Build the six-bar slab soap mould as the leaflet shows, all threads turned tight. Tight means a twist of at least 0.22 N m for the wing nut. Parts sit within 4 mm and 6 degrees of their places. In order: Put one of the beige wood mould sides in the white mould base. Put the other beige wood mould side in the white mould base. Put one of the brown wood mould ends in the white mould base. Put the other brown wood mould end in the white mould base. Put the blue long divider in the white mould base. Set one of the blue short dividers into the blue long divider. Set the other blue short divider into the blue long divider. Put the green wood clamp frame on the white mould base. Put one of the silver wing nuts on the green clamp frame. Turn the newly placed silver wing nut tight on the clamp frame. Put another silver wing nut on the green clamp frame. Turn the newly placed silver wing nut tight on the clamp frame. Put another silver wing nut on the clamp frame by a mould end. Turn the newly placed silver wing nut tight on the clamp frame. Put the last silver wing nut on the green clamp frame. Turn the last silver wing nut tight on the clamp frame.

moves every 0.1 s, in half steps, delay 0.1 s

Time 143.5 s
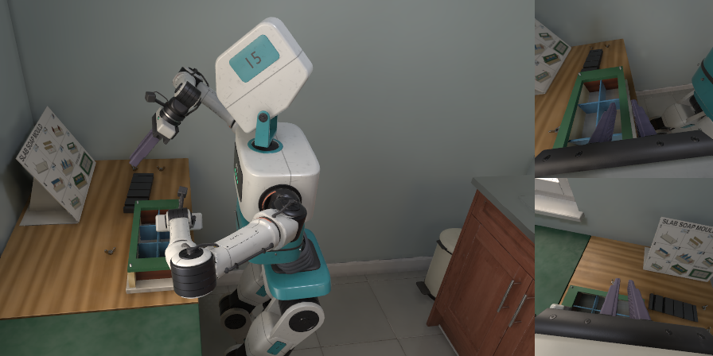C531 R414673547439578485476500597018e445638630 L450724540487564575599500517036e479660419

R436492564494460511500 L499414502e516462495
R430500570494458511500 L492406503497500501500
R431506568494458511500 L480410499494498499500
R435518565494458511500 L458428494488494496500
R438526563493458510500 L438450493482492495500
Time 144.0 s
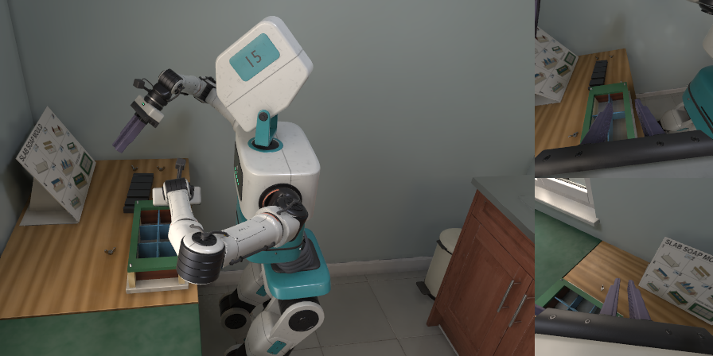C531 R397672564443571460443501582018e459655656 L448701539486566573598500518052e482649419

R447530556493464510500 L417478491474490493500
R457530543494472508500 L403504488468488492500e454458568
R473528526497478505500 L397526485466486492500e449466577
R485520517498486504500 L398540484466484492500e448478583
R494510508499494502500 L404556482466484492500e448490588
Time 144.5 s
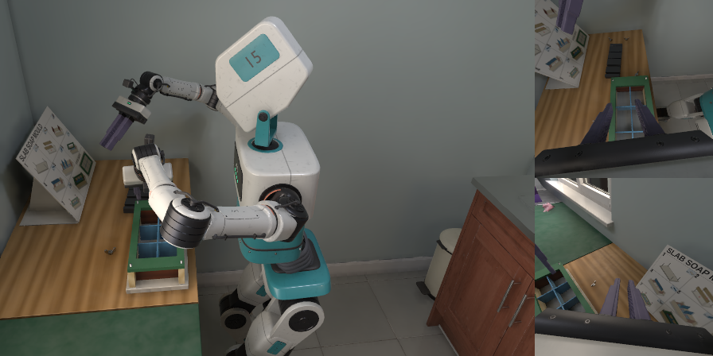C531 R385679577453565440422501563018e468665663 L428696537485581556596499527052e471639434

L410568483465484489500
L421580484465484489500
L431588485467486490500
L445594485468486488500
L457594487470486489500
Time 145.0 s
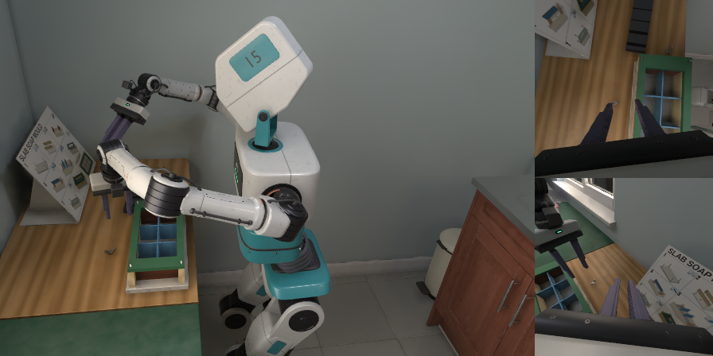C531 R383681578455564438419500559018e468665664 L403715532491597523591499541052e457642460

L470582489473488491500
L480566492479490493500
L488548494487494495500
L493530496492496498500
hold
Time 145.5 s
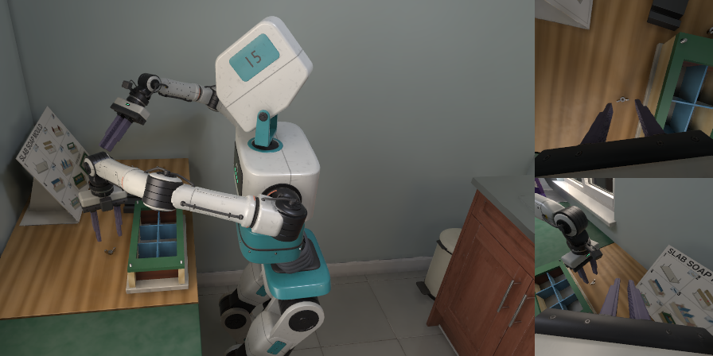C531 R383681578455564438419500559018e468665664 L396734530499600503587499549052e452654480

hold
hold
L498512499
L498524499
L500536500
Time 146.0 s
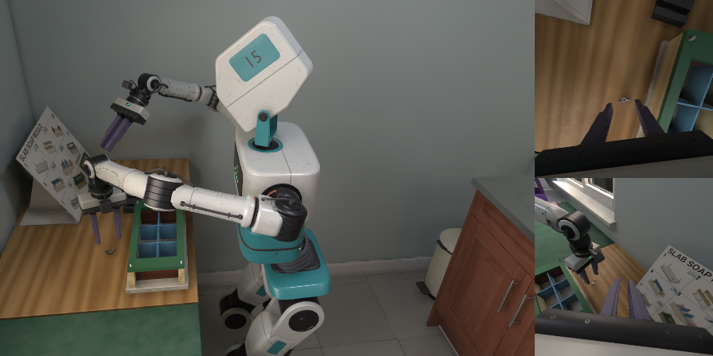C531 R384681578455564438419500559018e468665664 L395737530500600500586500551052e451655481

L500544500
L500544500
L500536500
L500524500
L500514500
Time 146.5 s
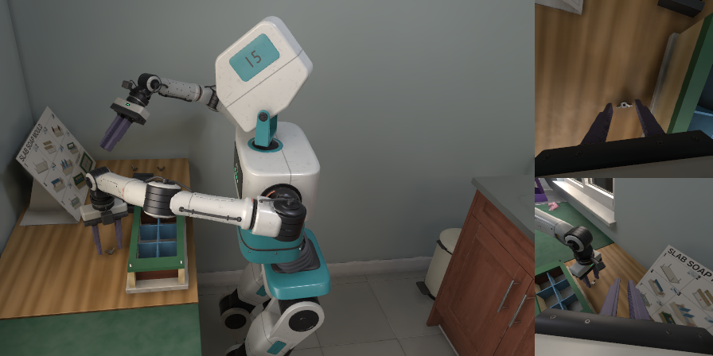C531 R383681578455564438419500559018e468665664 L395747530500600500586500550052e451661482

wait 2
L500500500
hold
L500500500500500500460
L500500500500500500460
L500500500500500500460
hold
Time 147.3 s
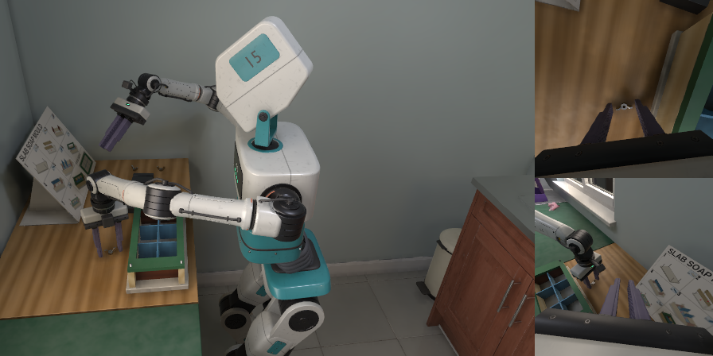C531 R383681578455564438419500559018e468665664 L395749530500600500586500550050e451662482

L500500500500500500461
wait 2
L500494500
L500484500
L501468498500502500500
L502452496500506500500
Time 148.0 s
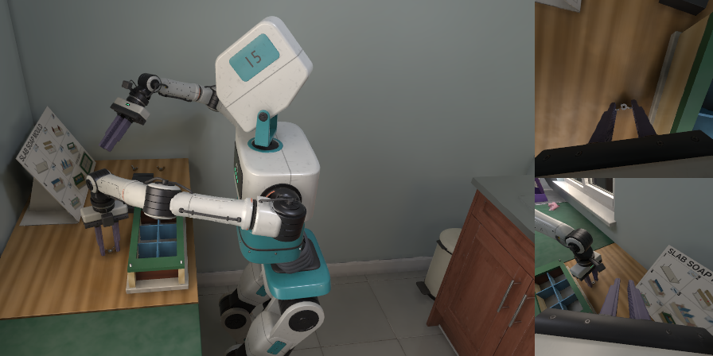C531 R383681578455564438419500559018e468665664 L395748530500600500586500550035e451662482

L506434492500514500500
L512424486498524499500e510446480
L517420475499532497500
L524424467501540498500
L531432457501544498500
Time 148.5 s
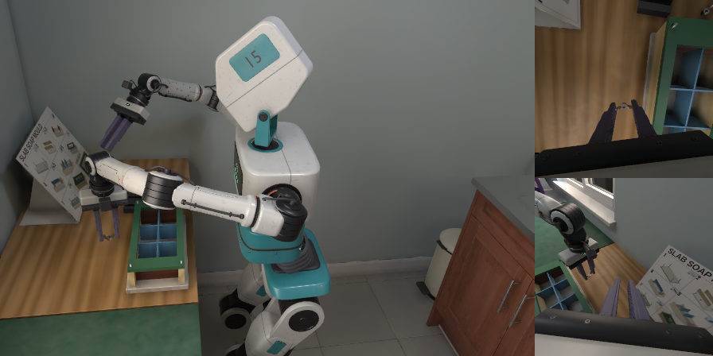C531 R383681578455564438419500559018e468665664 L398730526499600500594501535035e453650476

L540440449499546497500
L544452442499546497500
L547462434501546498500
L552474430501546498500
L552484430498544499500
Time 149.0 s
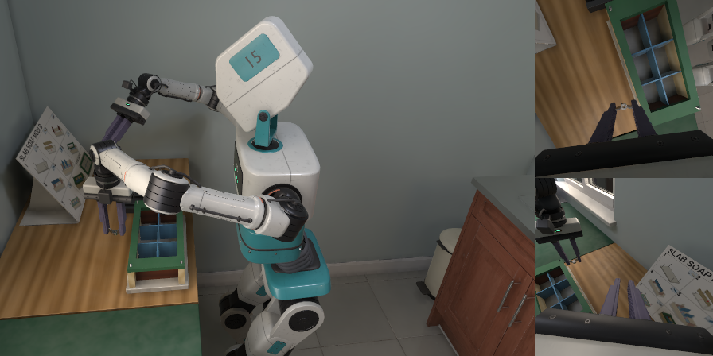C531 R383681578455564438419500559018e468665664 L408715512499600501600501492035e459640457

L550498434498542499500
L545510440499540497500
L535520453499530497500
L525524465499520497500e518506469
L514522482498512499500
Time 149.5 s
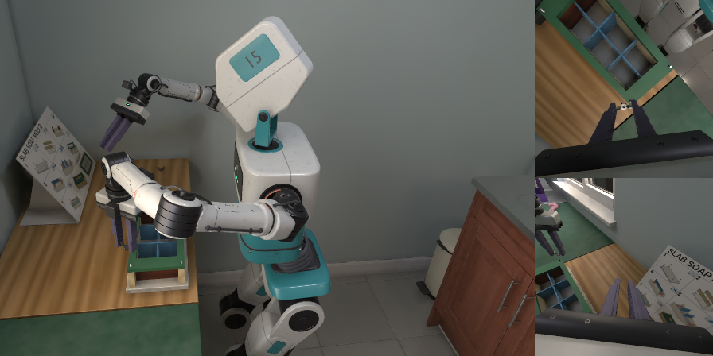C531 R384681578455564438419500559018e468665664 L421715495500600501590501456035e468640438

L505516494500506500500
L501512498
hold
L500502500
hold
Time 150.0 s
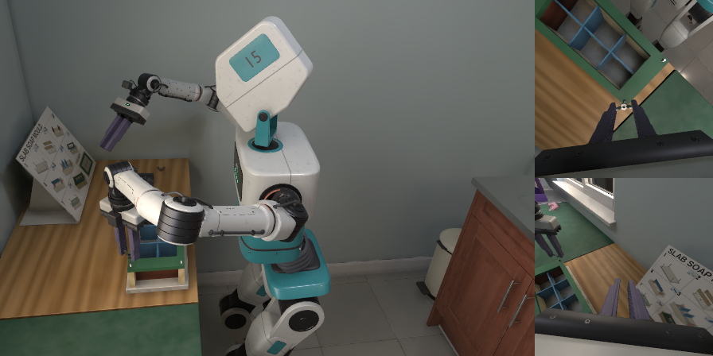C531 R383681578455564438419500559018e468665664 L423719493500600500587500451035e470641435

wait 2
L500502500
L501506498500498500500
L501510498
L503512499500498500500
L503512499500496500500
L500512500
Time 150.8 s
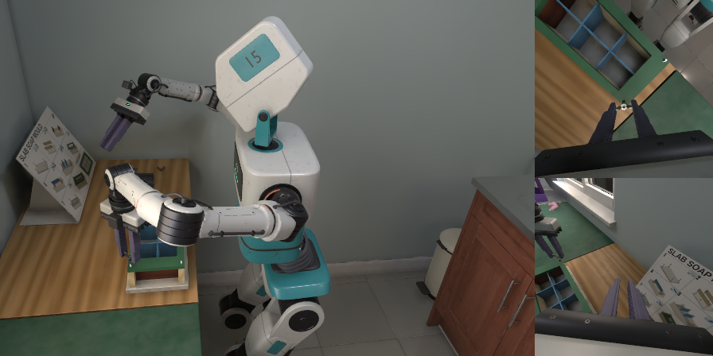C531 R383681578455564438419500559018e468665664 L423721493500600500588500452035e470642435

L500512500
L500510500
L500510500
L500512500
L500512500
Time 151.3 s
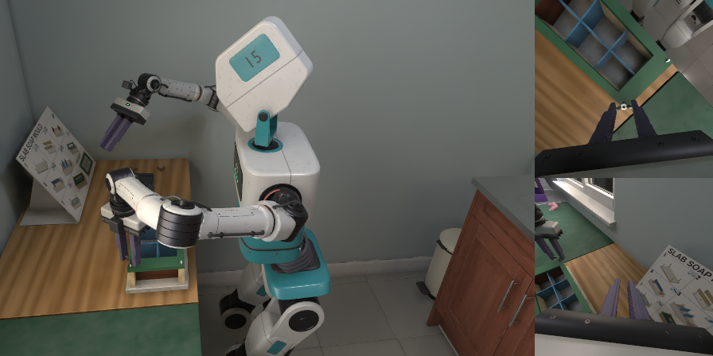C531 R383681578455564438419500559018e468665664 L423724493500600500589500453035e469643435

L500510500
L500510500
L500500500
hold
hold
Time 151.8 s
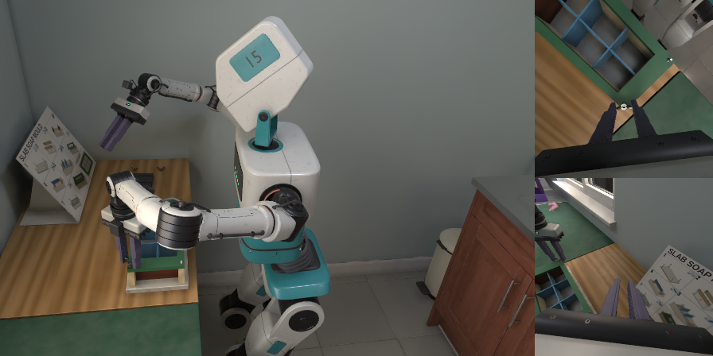C531 R384681578455564438419500559018e468665664 L423726493500600500588500453035e469644435

hold
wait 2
L500500500500508500500
L500500500500542500500
L500500500500578500500
L500500500500598500500
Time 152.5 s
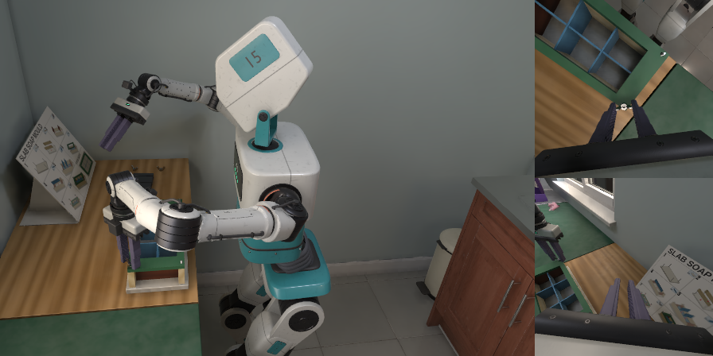C531 R383681578455564438419500559018e468665664 L423726493500600500576500435035e469645434

L500500500500604500500e500510496
L500500500500602500500
L500500500500592500500
L500500500502566501500
L500500500500538500513
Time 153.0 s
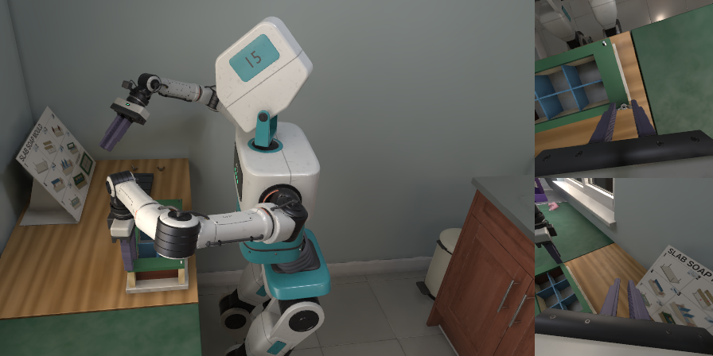C531 R383681578455564438419500559018e468665664 L423726492500600500497500400035e468648433

L500500500500518500500
hold
hold
L497502501500498500500
L481500502500490500500
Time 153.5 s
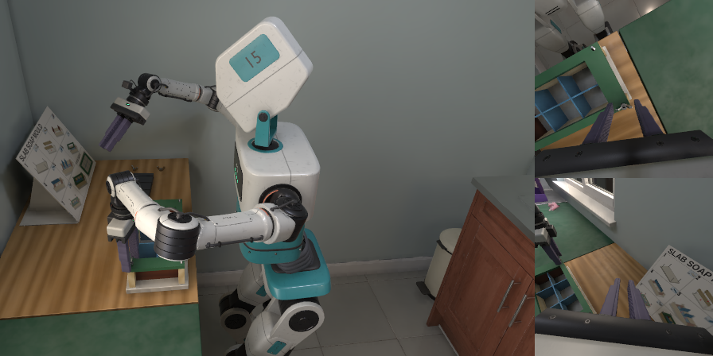C531 R383681578455564438419500559018e468665664 L423726492500600500485500401048e468649433

L466498500499482502500
L473500486499480502500e497494505
L491500473500480500500
L512498481502480501500
L529500497500480500500
